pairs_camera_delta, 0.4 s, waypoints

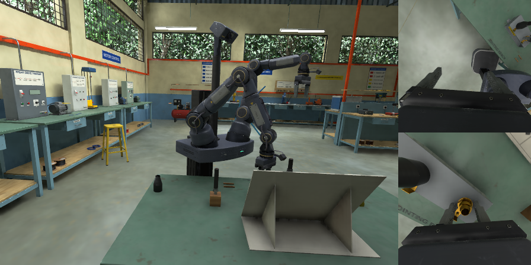R 322 237 1061, -3 98 20, -77 10 -63, 45. L 644 -233 1354, -3 98 20, -80 9 -59, 110. Base. Camera 515, 3 -98 -19

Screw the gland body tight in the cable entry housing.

R: position x=+0 y=+0 z=+0 rotation rx=+0.0 ry=-0.1 rz=+0.2 grip=-45 | L: position x=+0 y=+0 z=+0 | base forward=+0 left=+0 turn_left=+0.0
